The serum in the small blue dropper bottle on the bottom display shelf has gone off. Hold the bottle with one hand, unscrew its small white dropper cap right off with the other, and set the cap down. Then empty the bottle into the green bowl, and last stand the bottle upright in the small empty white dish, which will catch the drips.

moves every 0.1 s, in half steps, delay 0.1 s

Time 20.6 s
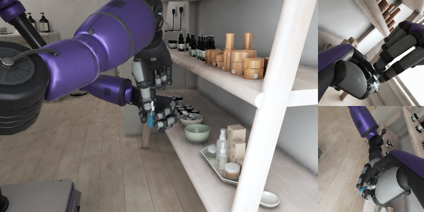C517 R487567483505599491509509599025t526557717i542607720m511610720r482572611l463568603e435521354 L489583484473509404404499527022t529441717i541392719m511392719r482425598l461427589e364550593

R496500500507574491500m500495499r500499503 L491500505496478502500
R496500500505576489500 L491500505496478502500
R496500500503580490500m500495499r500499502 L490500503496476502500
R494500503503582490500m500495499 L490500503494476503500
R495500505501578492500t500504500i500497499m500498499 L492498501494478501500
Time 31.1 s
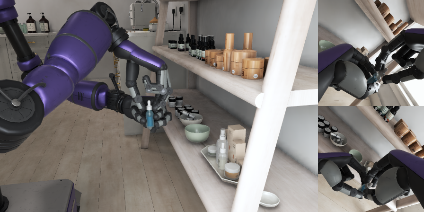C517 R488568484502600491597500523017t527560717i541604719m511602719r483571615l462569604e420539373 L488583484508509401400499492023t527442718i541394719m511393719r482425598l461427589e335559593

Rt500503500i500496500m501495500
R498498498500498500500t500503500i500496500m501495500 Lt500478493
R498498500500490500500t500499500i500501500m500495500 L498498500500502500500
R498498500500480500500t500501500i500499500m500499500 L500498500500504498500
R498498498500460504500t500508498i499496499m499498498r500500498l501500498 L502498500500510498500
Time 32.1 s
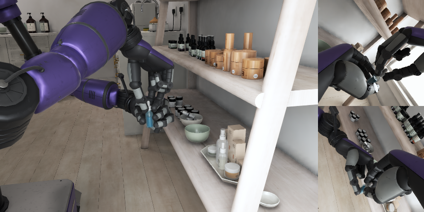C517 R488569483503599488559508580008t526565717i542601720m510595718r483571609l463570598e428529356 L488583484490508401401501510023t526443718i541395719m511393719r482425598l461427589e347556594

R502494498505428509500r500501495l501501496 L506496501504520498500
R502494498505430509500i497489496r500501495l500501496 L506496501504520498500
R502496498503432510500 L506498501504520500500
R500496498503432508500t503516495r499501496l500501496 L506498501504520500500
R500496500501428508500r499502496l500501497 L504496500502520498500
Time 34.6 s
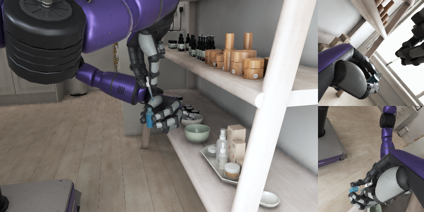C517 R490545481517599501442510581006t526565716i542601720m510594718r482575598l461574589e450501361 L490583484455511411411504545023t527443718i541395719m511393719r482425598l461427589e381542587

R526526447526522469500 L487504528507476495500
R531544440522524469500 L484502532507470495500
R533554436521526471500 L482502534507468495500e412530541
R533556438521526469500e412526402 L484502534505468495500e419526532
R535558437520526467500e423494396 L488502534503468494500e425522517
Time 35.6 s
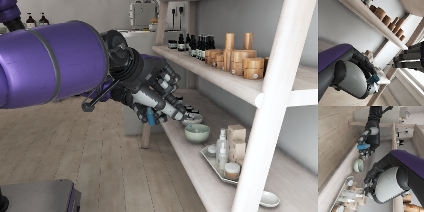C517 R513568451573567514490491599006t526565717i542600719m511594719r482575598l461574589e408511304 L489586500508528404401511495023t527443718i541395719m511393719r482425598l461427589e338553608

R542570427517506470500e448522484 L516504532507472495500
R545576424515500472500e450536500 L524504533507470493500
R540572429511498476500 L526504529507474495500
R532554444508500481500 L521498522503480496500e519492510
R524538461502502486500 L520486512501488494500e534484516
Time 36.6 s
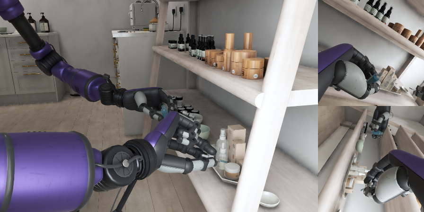C517 R533593424591535524485473595006t526565717i542600719m511594719r482575598l461574589e388523302 L503588514548534419412521457023t527443718i541395719m511393719r482425598l461427589e341544625

R539578469505502489500 L535504526508478497500
R529558488 L526502519506484497500
R518540498 L518498512504488498500
R512528501 L511498509504490498500
R504512502496504502500
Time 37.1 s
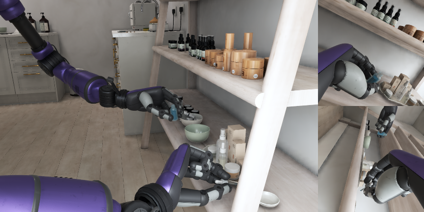C517 R542609418593527526482470594006t526565717i542600719m511594719r482575598l461574589e392532315 L512589521562537431421526444023t527443718i541395719m511393719r482425598l461427589e345544622

L500498500
hold
hold
Rt504516495i496486495
hold
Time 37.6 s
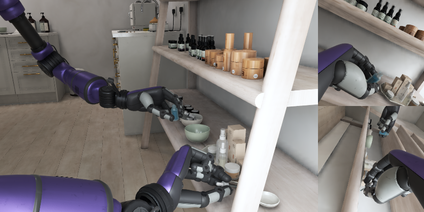C517 R542611418593528525484471594006t526565717i542600719m511594719r482575598l461574589e392533316 L513590521563537432422526443023t527443718i541395719m511393719r482425598l461427589e345545620

L498496498
hold
hold
R498504500
R498508500
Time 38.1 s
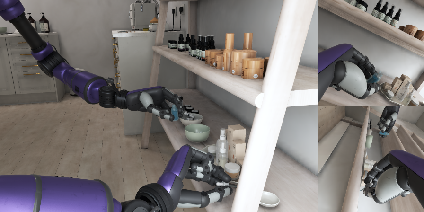C517 R542611418593528525484471594007t526565717i541601719m511594719r482575598l461574589e392533316 L513590521563537432422526443023t527443718i541395719m511393719r482425598l461427589e345545620

R498510500
R498510498
R498508498
R498506500t503512496i498489496m500497498
R498504500t501504499i499496499m500499500
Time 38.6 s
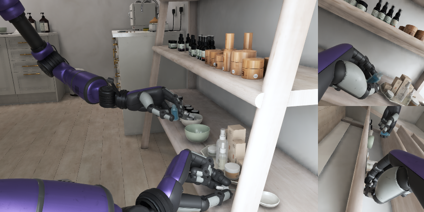C517 R542614418593528525484471594007t526565717i541601719m511594718r482575598l461574589e393534318 L513590521563537432422526443023t527443718i541395719m511393719r482425598l461427589e345545620

Rt500499500i500501500m500501500l500500501
Rt500498500i500502500m500502500l500500501
Rt500497500i500503500m500504500l501500500
Rt500496500i499504500m500505500l501500499
Rt500490501i500511500m500515500r501496505l502497506
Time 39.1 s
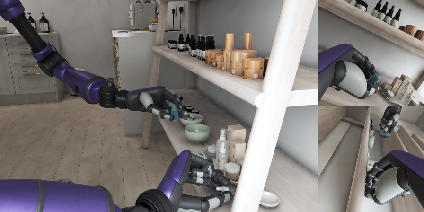C517 R542614418593528525484471594014t526561717i541604720m511597718r482575598l461574589e393534318 L513590521563537432422526443023t527443718i541395719m511393719r482425598l461427589e345545620

Ri500511499m500518500r501495507l502496509
Ri500509499m500517500r501497510l500498506
Rm501511501l501497506
Ri500498500m501499501r500500504l502497505
Ri500495501m500494501r499500504l502498505
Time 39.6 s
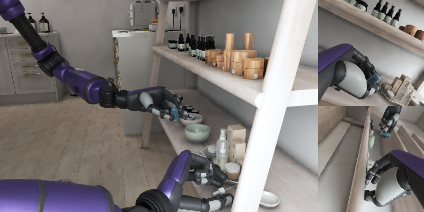C517 R542614418593528525484471594040t526552718i541617719m511619719r483571609l462568599e393534318 L513590521563537432422526443023t527443718i541395719m511393719r482425598l461427589e345545620

Rr499500504l501500503
Rr500500504l500501502
Rr500500503l500501502
Rr500500502
hold
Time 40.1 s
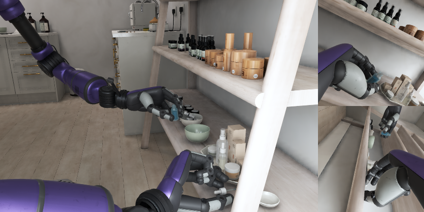C517 R542614418593528525484471594035t526552718i541613720m511613719r483570615l462568604e393534318 L513590521563537432422526443023t527443718i541395719m511393719r482425598l461427589e345545620

hold
R498492500
R498484502
R494470503
R484456502
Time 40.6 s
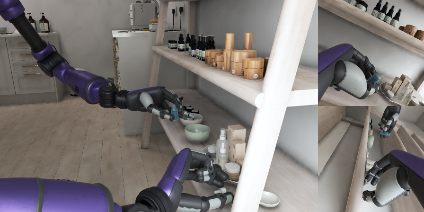C517 R542611419593528525484471594035t526552718i541612720m511613719r483570615l462568604e392533316 L513590521563537432422526443023t527443718i541395719m511393719r482425598l461427589e345545620

R457450495
R427450493498498500500
R410456493496498502500
R407460501495496505500
R406468507493496505500
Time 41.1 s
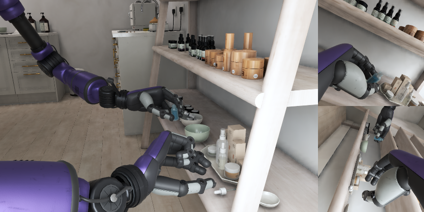C517 R523599418591534523485475596035t526552718i541612720m511612719r483570615l462568604e378526300 L513589521563537432422526443023t527443718i541395719m511393719r482425598l461427589e345545620

R406474509493496505500
R419480510493496505500
R436484508495496505500
R454490505498496502500
R468494504498496502500
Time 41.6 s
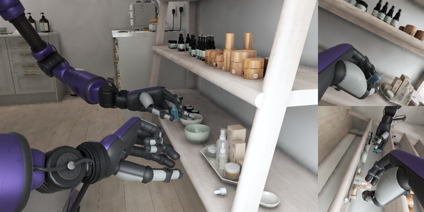C517 R505594419589540522484482597035t526552718i541612720m511612719r483570615l462568604e368521292 L513590521563537432422526443023t527443718i541395719m511393719r482425598l461427589e345545620

R484498502
R494498503 L500496500
hold
R498498500
hold
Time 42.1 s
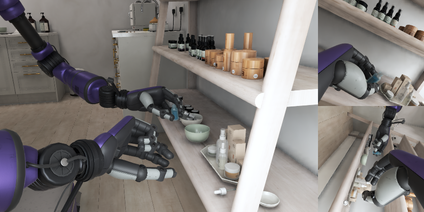C517 R502594420588541523483483597035t526552718i541612720m511612719r483570615l462568604e366519290 L513589521563537432422526443023t527443718i541395719m511393719r482425598l461427589e346545620

Rt500492501i500510502m500494496
Rt499471504i496532505m498474475
Rt500448502i492551502m498464444
Rt501444497i488552495m500477431
Rt501462495i490535493m502492443
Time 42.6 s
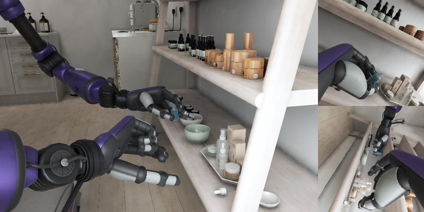C517 R502594420588541523483482597081t526511721i535657724m509578674r483570615l462568604e367519290 L513589521563537432422526443023t527443718i541395719m511393719r482425598l461427589e346545620

Rt501480496i494517495m502501472
Rt500493498m501500489
hold
Lr500499499
Lr501499499
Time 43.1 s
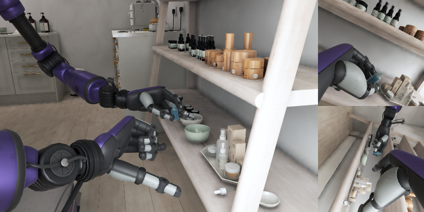C517 R502594420588541523483482597120t526481716i527677719m511577631r483570615l462568604e367519290 L513589521563537432422526443023t527443718i541395719m511393719r482425598l461427589e346545620

Rt500508502i499495501 L500498500
Rt500515502i499488501 L509500505508502497500r499500500
L522502512518502496500
Rt500508500i500495498 L538504518528504495500
Ri500494499 L549506522537506493500
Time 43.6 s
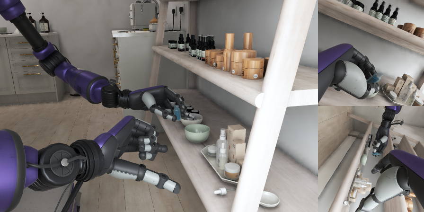C517 R502594420588541523483482597100t526495718i526665720m511577631r483570615l462568604e367519290 L517590523563542435423533446023t527443718i541395719m511393719r482424598l461427589e348544621

Ri500491500 L556504528543508493500
Rt500487498i500489500 L560502529547506492500
Ri500490499 L564502531551506490500
Ri500490499 L559502525553506490500
Ri500488500 L542498517551506490500
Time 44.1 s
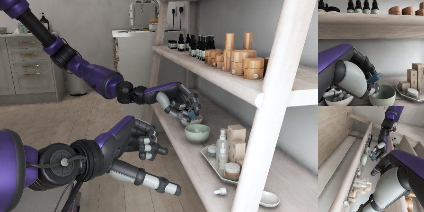C517 R502594420588541523483482597102t526486717i526650719m511577631r483570615l462568604e367519290 L534594531564561453424559472023t527443718i541395719m511393719r482425598l461427589e363536622

Ri500487501 L521494508549506492500
Ri500488500 L506494501547506492500
Ri500488500 L502492496545506491500
Ri500488500 L501494494541506491500e539476493
Ri500488500 L501494494537506493500
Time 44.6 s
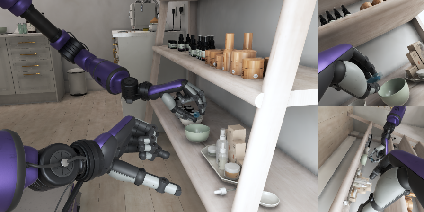C517 R502594420588541523483482597092t526486717i526630719m511576631r483570615l462568604e367519290 L539594534569570480430571507023t527443718i541395719m511393719r482425598l461427589e374528625

Ri500488500 L501492492536506494500
Ri500487500 L501492490534506494500
Rt500501500i500497500 L501492490532506494500
Rt500509502i500496499m500500498r500500499l501500499 L501492490530506494500
Rt500504500i500495500m500500499r500500501l501500500 L499494490526506497500
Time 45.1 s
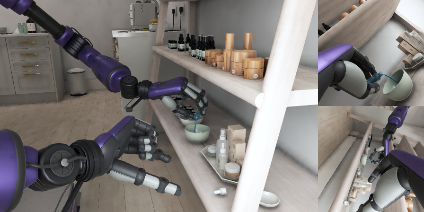C517 R502594420588541523483482597083t526487718i527616720m511576630r483570615l462568604e367519290 L540593533573568501436569534023t527443718i541395719m511393719r482425598l461427589e381522625

Rt500510500i500496500r500500501 L499494490522504497500
Rt500508499i500497500m499500501 L499494492520504498500
Rt500510500 L499494492520504496500
Rt500510500 L499494492520504496500
Rt500511500 L499496490520504498500
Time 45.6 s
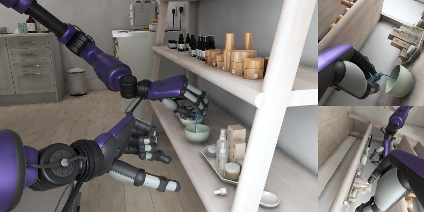C517 R502594420588541523483482597066t527502718i527611720m510576630r483570616l463568604e367519290 L540592532576563513440562551023t527443718i541395719m511393719r482425598l461427589e386519624

Rt500511500i501499500m499500500 L499496490520504498500
Rt500512500 L499494488522504495500
Rt500513500m499500500 L499494488522504495500
Rt500514500m499500500 L497496490522504497500
Rt499516500 L497496490520504498500e526490479
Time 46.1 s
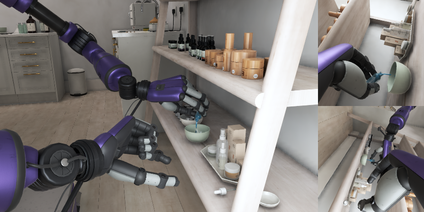C517 R502594420588541523483482597046t527521718i529610720m510576630r483570616l463568604e367519290 L541591529579556523444552565023t527443718i541395719m511393719r482425598l461427589e390516621

Rt500517500i501500500m499500500 L497494488520504496500e525492477
Rt500518500m499500500 L499492488522502495500e523494477
Rt500517500m498500500 L497496488522502497500e521496477
Rt500505499i500499499 L497494488520504498500e521496477
Rt501508498i502492498m499500497r500500497l500501498 L497496490520504498500e519494478
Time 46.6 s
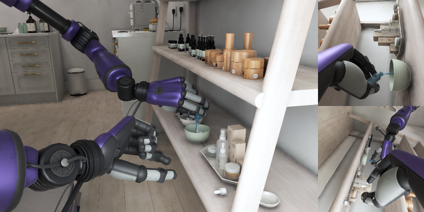C517 R502594420588541523483482597018t526548718i530609719m508576630r483570616l463568604e367519290 L540590527583546533449538577023t527443718i541395719m511393719r482425598l461427589e395513618

Rt500505499i501501500m499500500r499500500l501500500 L497496490522504495500e519496476
Rt500503500m498500501r500500501l500500501 L497498488522504495500e519498474
Rt500502501 L497496488520504498500e519498476
Rt500503499i501498499m499500499r500500499l500500499 L497496488520504498500e521496473
Rt501511497i503489497m499499494r500500495l501501495 L497498488520502498500e519498474
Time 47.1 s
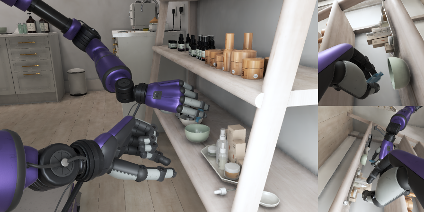C517 R502594420588541523483482597014t527553717i532608719m506577630r483570616l463568605e367519290 L540589525585536538452525584023t527443718i541395719m511393719r482425598l461427589e398512616

Rt500503500i501501500m498499499r500500499l501500499 L497500490520502496500e519500472
Rt500507499i501498499m498500497r500501497l501500498 L497500490518504498500e515500476
Rt501511497i502493497m499500494r500500495l501501496 L497496492514502498500e512500478
Rt500498500i500505501m499500501r500500502l500500501 L498496496508502499500e510500483
Rt499500500i500502501m499500500r500501500l501500500 L498498496504502500500
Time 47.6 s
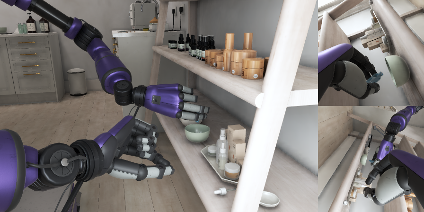C517 R502594420588541523483482597000t528566714i536597715m505576623r483571610l463569599e367519290 L540589522587527541455512588023t527443718i541395719m511393719r482425598l461427589e401511612

Rt500504499i501497499m499500495r500501496l500501497
Rt501511497i502490497m499499494r500500495l501501496
Rt501508498m499500494r500501495l501501496
Rt500502500i500499500m500500494r500501495l501501496
Rt499497501i499503501r500501495l500501496
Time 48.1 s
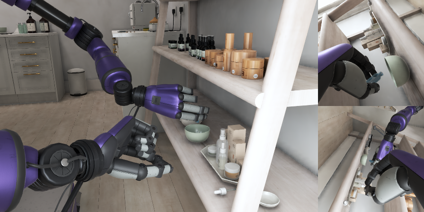C517 R502594420588541523483482597000t528571713i537595715m504577618r483572605l463571595e367519290 L540589522587526541455511589023t527443718i541395719m511393719r482425598l461427589e402510612

Rt498483505i499515505m499500505r500499505l500499505
Ri500515505m499500512r500499507
Rm499500505l500499505
Rm499499505r500500504l500500503
Rm499500504r500500504l500500503
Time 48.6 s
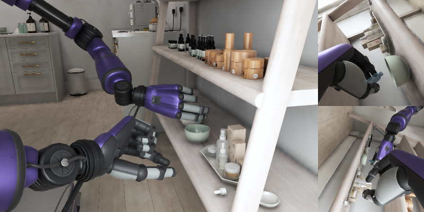C517 R502594420588541523483482597013t526555718i537611720m503576624r483570611l462570600e367519290 L540589522587526541455511589023t527443718i541395719m511393719r482425598l461427589e402510612

hold
Rm500500503r500500503l501499502
Rm500500503
Rl501499501
Rr499500500
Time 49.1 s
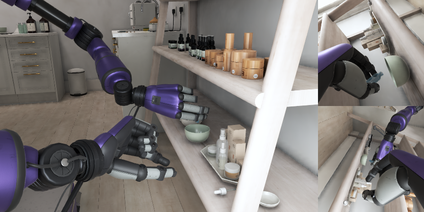C517 R502594420588541523483482597014t526554718i538612720m503576629r483570616l463569604e367519290 L540589522587526541455511589023t527443718i541395719m511393719r482425598l461427589e402510612

hold
hold
hold
hold
L499496506486498502500
